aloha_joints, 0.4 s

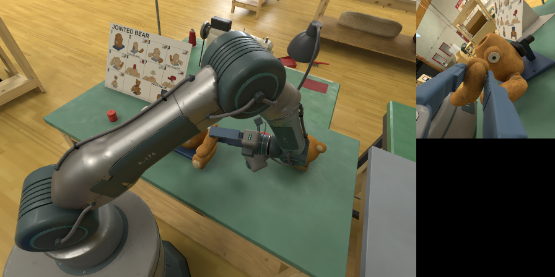R joints 58 51 95 44 100 84, 392 -260 1011, 22 95 -23, 42 -31 -85, 38. Torso joints 214. Base. Camera -94 -281 1551, 65 6 -75, 17 -98 6
[1.016, 0.897, 1.666, 0.771, 1.753, 1.467, 0.43, 0.214, 0.000, 0.000, 0.000]

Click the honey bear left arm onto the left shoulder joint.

[1.009, 0.915, 1.646, 0.777, 1.757, 1.476, 0.32, 0.214, 0.000, 0.000, 0.000]
